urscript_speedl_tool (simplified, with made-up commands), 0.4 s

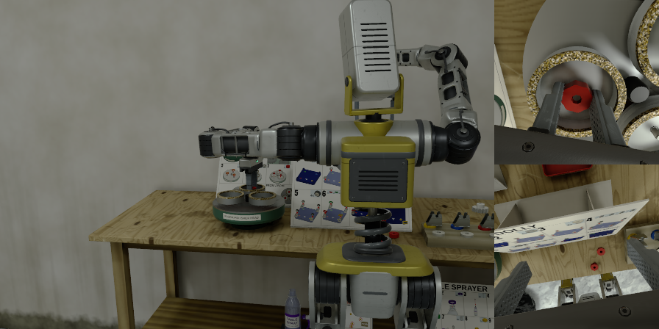R 449 212 1705, 0 100 1, 99 0 -17, 110. L 4 475 1769, 0 100 0, -44 0 -90, 30. Base. Camera 594, -1 21 98, 100 3 0

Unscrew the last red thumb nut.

right: speedl(in_tool([0.000, 0.000, 0.000, 0.00, 0.00, 0.00]), a=5)
right: rq_move(0)
left: speedl(in_tool([0.000, 0.001, -0.001, 0.00, 0.00, -2.08]), a=5)
left: rq_move(254)
set_base([0.000, 0.000, 0.000])
